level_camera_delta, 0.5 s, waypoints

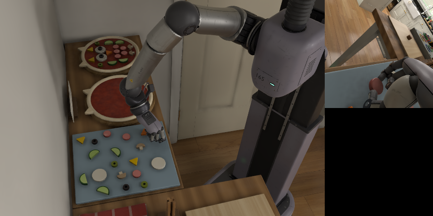R -19 954 776, 0 100 0, 68 0 -73, 12, tips 15 22 90, 14 56 91, 5 37 56, -8 34 50. Base. Camera 987, 1 72 69, 100 -1 0

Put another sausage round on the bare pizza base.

R442481619500500500488t500505498i501494498m500501497r500501498 B500500500
